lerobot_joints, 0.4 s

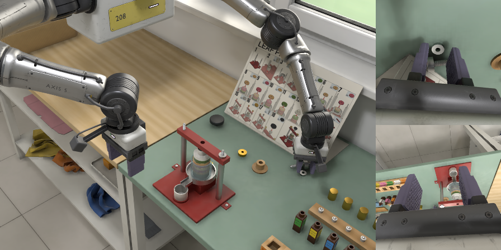R joints 111 61 -124 112 94 -72 -43, 471 -341 327, 0 0 -100, -100 0 0, 60. L joints 65 22 -103 48 86 -59 -19, 617 230 38, 0 0 -100, -76 -64 0, 31. Torso joints 453. Base. Camera 1067 -728 994, -56 54 -63, 68 73 2
{"right_j1.pos": 110.7, "right_j2.pos": 60.8, "right_j3.pos": -123.6, "right_j4.pos": 111.8, "right_j5.pos": 93.8, "right_j6.pos": -72.3, "right_j7.pos": -42.6, "right_grip.pos": 64, "left_j1.pos": 65.0, "left_j2.pos": 21.5, "left_j3.pos": -102.6, "left_j4.pos": 48.3, "left_j5.pos": 85.8, "left_j6.pos": -58.7, "left_j7.pos": -19.3, "left_grip.pos": 33, "t1.pos": 452.9, "forward.pos": 0.0, "left.pos": 0.0, "turn_left.pos": 0.0}

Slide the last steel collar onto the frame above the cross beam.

{"right_j1.pos": 110.7, "right_j2.pos": 60.8, "right_j3.pos": -123.6, "right_j4.pos": 111.8, "right_j5.pos": 93.8, "right_j6.pos": -72.3, "right_j7.pos": -42.6, "right_grip.pos": 64, "left_j1.pos": 64.8, "left_j2.pos": 21.2, "left_j3.pos": -102.4, "left_j4.pos": 47.6, "left_j5.pos": 85.9, "left_j6.pos": -58.6, "left_j7.pos": -19.7, "left_grip.pos": 36, "t1.pos": 452.9, "forward.pos": -0.1, "left.pos": 0.0, "turn_left.pos": 0.0}
